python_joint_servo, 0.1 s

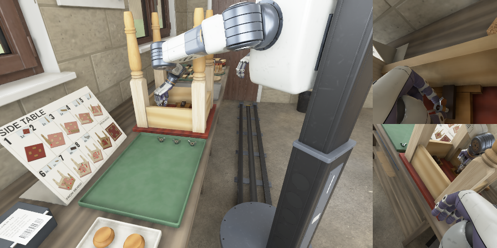R joints 30 49 -21 96 94 -91 -53, 477 -276 965, -12 7 -99, 17 98 5, 60, tips 15 9 124, 21 84 125, 4 85 126, -13 85 122, -28 87 109. L joints 73 17 -101 57 53 -88 126, 655 217 838, 0 -1 -100, -24 -97 1, 5, tips 16 -33 124, 16 -61 125, 7 -45 63, -10 -43 56, -22 -41 51. Torso joints 755. Base. Camera -342 644 1284, 76 -45 -47, -52 -85 -3
right.servo_j([0.522, 0.861, -0.359, 1.672, 1.636, -1.591, -0.925])
right.gripper.move(0.060)
right.move_thumb(0.015, 0.009, 0.124)
right.move_index(0.021, 0.084, 0.125)
right.move_middle(0.004, 0.085, 0.126)
right.move_ring(-0.013, 0.085, 0.122)
right.move_little(-0.028, 0.087, 0.109)
left.servo_j([1.275, 0.299, -1.761, 0.999, 0.923, -1.539, 2.192])
left.gripper.move(0.005)
left.move_thumb(0.016, -0.033, 0.124)
left.move_index(0.016, -0.061, 0.125)
left.move_middle(0.007, -0.045, 0.063)
left.move_ring(-0.010, -0.043, 0.056)
left.move_little(-0.022, -0.041, 0.051)
torso.move(0.755)
base.move(0.000, 0.000, 0.000)

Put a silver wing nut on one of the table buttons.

right.move_middle(0.004, 0.084, 0.126)
right.move_ring(-0.013, 0.086, 0.122)
left.servo_j([1.264, 0.290, -1.762, 0.977, 0.917, -1.525, 2.189])
left.gripper.move(0.000)
left.move_thumb(0.016, -0.043, 0.121)
left.move_index(0.018, -0.051, 0.122)
left.move_little(-0.021, -0.041, 0.051)
